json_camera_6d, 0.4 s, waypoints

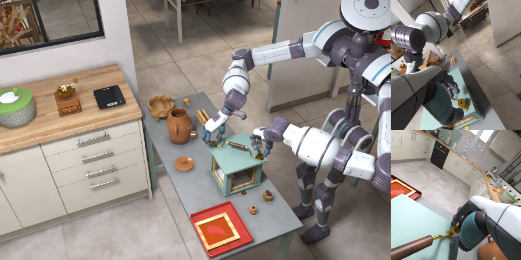R 94 58 1883, 1 75 66, -93 24 -26, 17, tips 19 39 153, 34 77 154, 8 77 154. L 318 94 1779, 2 76 65, 46 57 -68, 40, tips 22 -28 153, 33 -88 154, 9 -88 155. Base. Camera 1514, -1 -75 -66
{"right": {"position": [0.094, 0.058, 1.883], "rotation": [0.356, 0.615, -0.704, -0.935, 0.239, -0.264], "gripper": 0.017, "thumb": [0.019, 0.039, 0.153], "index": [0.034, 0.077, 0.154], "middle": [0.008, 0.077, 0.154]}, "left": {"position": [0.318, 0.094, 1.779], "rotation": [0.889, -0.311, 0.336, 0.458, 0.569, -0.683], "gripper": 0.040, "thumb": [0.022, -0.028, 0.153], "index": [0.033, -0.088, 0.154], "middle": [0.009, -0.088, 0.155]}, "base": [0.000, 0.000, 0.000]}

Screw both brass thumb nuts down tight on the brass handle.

{"right": {"position": [0.096, 0.059, 1.881], "rotation": [0.352, 0.615, -0.705, -0.936, 0.237, -0.260], "gripper": 0.002, "thumb": [0.029, 0.061, 0.146], "index": [0.031, 0.066, 0.150], "middle": [0.008, 0.067, 0.150]}, "left": {"position": [0.319, 0.093, 1.780], "rotation": [0.471, -0.578, 0.667, 0.882, 0.299, -0.364], "gripper": 0.040, "thumb": [0.021, -0.028, 0.153], "index": [0.034, -0.088, 0.155], "middle": [0.009, -0.088, 0.155]}, "base": [0.000, 0.000, 0.000]}
